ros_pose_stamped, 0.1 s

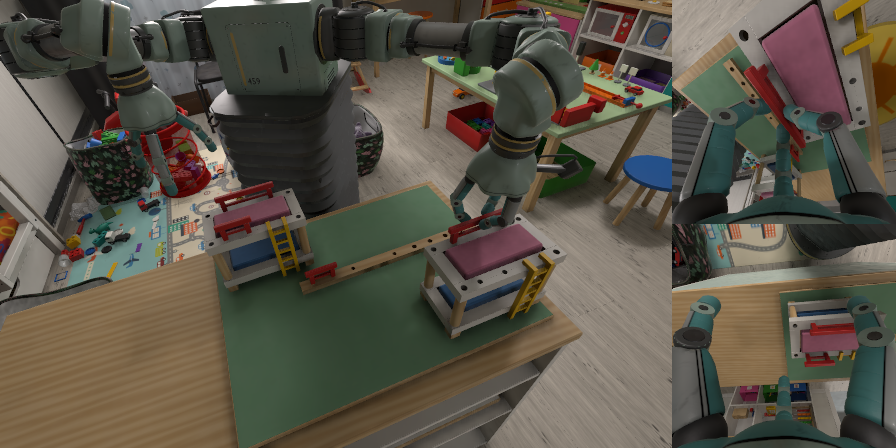R 448 -63 267, 0 0 -100, 0 100 0, 142, tips 0 -82 147, 71 41 147, -71 41 147. L 441 513 195, -8 -6 -100, 81 57 -10, 20, tips 0 8 146, 20 -12 147, -20 -13 148. Base. Camera 900 417 611, -68 -25 -69, -25 96 -10
right_pose: {position: {x: 0.4477, y: -0.0631, z: 0.2675}, orientation: {x: -0.001, y: -1.000, z: 0.000, w: 0.001}}
right_gripper: {position: 0.1421}
right_thumb: {thumb_x: 0.0000, thumb_y: -0.0818, thumb_z: 0.1467}
right_index: {index_x: 0.0707, index_y: 0.0408, index_z: 0.1467}
right_middle: {middle_x: -0.0707, middle_y: 0.0408, middle_z: 0.1467}
left_pose: {position: {x: 0.4405, y: 0.5134, z: 0.1946}, orientation: {x: -0.459, y: -0.887, z: 0.044, w: 0.022}}
left_gripper: {position: 0.0204}
left_thumb: {thumb_x: 0.0000, thumb_y: 0.0078, thumb_z: 0.1465}
left_index: {index_x: 0.0198, index_y: -0.0123, index_z: 0.1471}
left_middle: {middle_x: -0.0196, middle_y: -0.0127, middle_z: 0.1475}
base: {forward: 0.0000, left: 0.0000, turn_left: 0.000}

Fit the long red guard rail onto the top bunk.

right_pose: {position: {x: 0.4477, y: -0.0632, z: 0.2675}, orientation: {x: -0.001, y: -1.000, z: 0.000, w: 0.001}}
left_pose: {position: {x: 0.4410, y: 0.5140, z: 0.1930}, orientation: {x: -0.459, y: -0.887, z: 0.045, w: 0.023}}
left_gripper: {position: 0.0196}
left_thumb: {thumb_x: 0.0000, thumb_y: 0.0067, thumb_z: 0.1459}
left_index: {index_x: 0.0198, index_y: -0.0112, index_z: 0.1466}
left_middle: {middle_x: -0.0196, middle_y: -0.0117, middle_z: 0.1471}
base: {forward: -0.0001, left: 0.0000, turn_left: 0.000}
